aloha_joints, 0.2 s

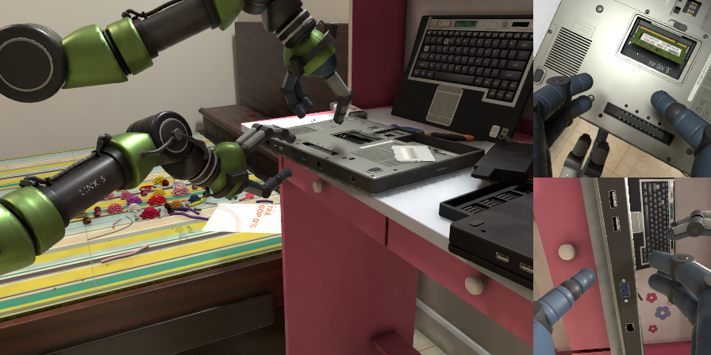R joints -33 37 65 -19 -55 26, 804 156 15, 98 21 0, 1 -3 100, 48, tips 0 -33 145, 12 32 146, -12 32 146. L joints -6 65 47 15 -74 113, 877 155 85, 35 32 -88, 46 -88 -14, 53, tips 0 35 145, 12 -34 147, -12 -35 147. Torso joints 338. Camera 473 -572 258, 36 87 -33, 92 -39 -5
[-0.111, 1.131, 0.814, 0.267, -1.290, 1.975, 0.42, 0.000, 0.035, 0.145, 0.012, -0.034, 0.147, -0.012, -0.035, 0.147, -0.578, 0.651, 1.127, -0.324, -0.960, 0.456, 0.38, 0.000, -0.033, 0.145, 0.012, 0.032, 0.146, -0.012, 0.032, 0.146, 0.338]

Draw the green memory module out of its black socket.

[-0.112, 1.129, 0.818, 0.267, -1.292, 1.976, 0.42, 0.000, 0.036, 0.145, 0.012, -0.034, 0.147, -0.012, -0.035, 0.147, -0.569, 0.726, 0.993, -0.350, -0.906, 0.454, 0.38, 0.000, -0.033, 0.146, 0.012, 0.033, 0.147, -0.012, 0.032, 0.147, 0.338]
